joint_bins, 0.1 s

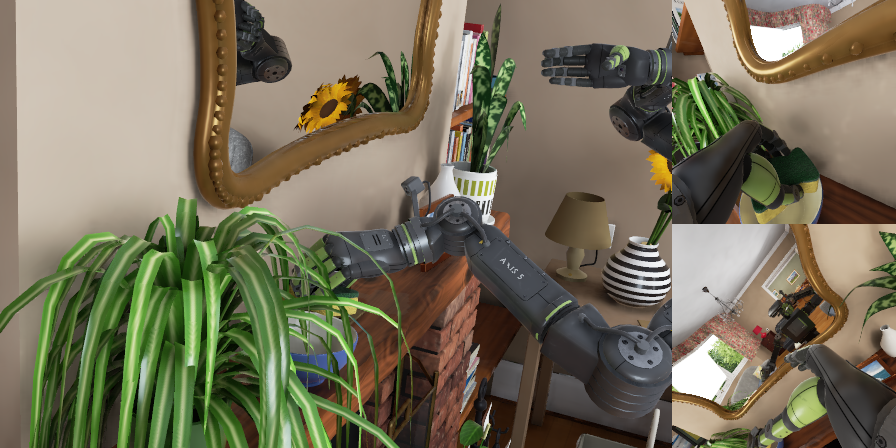R joints 106 37 -48 135 -126 89 -25, 379 -21 440, 44 89 -8, 90 -44 -3, 96, tips 15 -12 123, 21 106 124, 4 106 125, -13 107 122, -28 104 102. L joints 50 57 -33 97 18 -71 82, 626 454 127, 59 2 -80, -52 -75 -40, 43, tips 16 -11 125, 21 -69 126, 4 -68 125, -13 -64 123, -28 -64 110. Torso joints 435. Camera 176 1538 581, 35 -89 -29, -92 -39 9

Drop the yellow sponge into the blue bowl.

128 128 128 128 128 128 128 255 128 128 128 128 128 128 128 128 128 128 128 128 128 128 128 122 129 129 126 126 134 131 73 128 128 128 128 128 128 128 128 128 128 128 128 128 128 128 128
